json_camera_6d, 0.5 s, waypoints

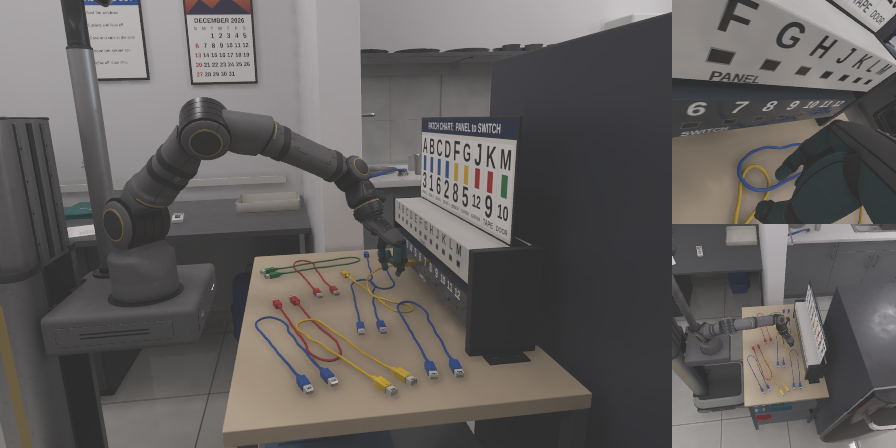R 117 93 943, 5 94 35, 63 24 -74, 13, tips 12 22 104, 13 58 105, 5 36 62. Base. Camera 394, -3 -97 -23
{"arm": {"position": [0.117, 0.093, 0.943], "rotation": [0.775, -0.253, 0.579, 0.630, 0.244, -0.737], "gripper": 0.013, "thumb": [0.012, 0.022, 0.104], "index": [0.013, 0.058, 0.105], "middle": [0.005, 0.036, 0.062]}, "base": [0.000, 0.000, 0.000]}

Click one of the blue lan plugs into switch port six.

{"arm": {"position": [0.101, 0.120, 0.881], "rotation": [0.292, 0.124, 0.948, 0.950, 0.073, -0.303], "gripper": 0.012, "thumb": [0.012, 0.022, 0.105], "index": [0.012, 0.058, 0.105], "middle": [0.005, 0.037, 0.062]}, "base": [0.000, 0.000, 0.000]}
